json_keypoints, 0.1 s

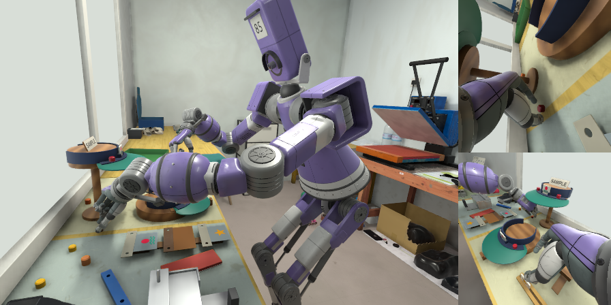R 454 -158 116, -19 38 -91, 89 45 0, 28, tips 15 17 124, 15 76 125, 6 43 74, -10 40 66. L 720 94 22, 57 4 -82, -12 99 -4, 15, tips 15 -26 124, 15 -68 125, 7 -43 74, -10 -40 66. Base. Camera 572 756 379, -30 -92 -24, -95 30 4
{"right": {"points": [477.5, -203.7, 224.8, 433.0, -169.3, 116.1, 476.0, -147.4, 116.1], "thumb": [14.5, 16.7, 124.5], "index": [15.3, 76.5, 125.3], "middle": [6.5, 43.3, 73.8], "ring": [-10.0, 40.1, 65.8]}, "left": {"points": [651.5, 88.5, 120.4, 718.1, 110.9, 21.5, 722.4, 76.3, 22.7], "thumb": [14.7, -25.6, 124.3], "index": [15.1, -67.8, 125.4], "middle": [6.7, -43.0, 73.7], "ring": [-9.9, -40.1, 65.6]}, "base": [0.0, 0.0, 0.000]}

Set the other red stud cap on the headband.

{"right": {"points": [477.5, -203.6, 224.7, 433.0, -169.2, 116.0, 476.1, -147.2, 116.0], "thumb": [14.6, 16.9, 124.4], "index": [15.4, 76.5, 125.3], "middle": [6.5, 43.5, 73.1], "ring": [-10.0, 39.9, 65.7]}, "left": {"points": [652.1, 88.8, 113.3, 718.7, 111.4, 14.5, 723.1, 76.7, 15.7], "thumb": [14.6, -25.8, 124.2], "index": [15.0, -67.8, 125.4], "middle": [6.6, -43.0, 73.8]}, "base": [0.1, 0.1, 0.000]}
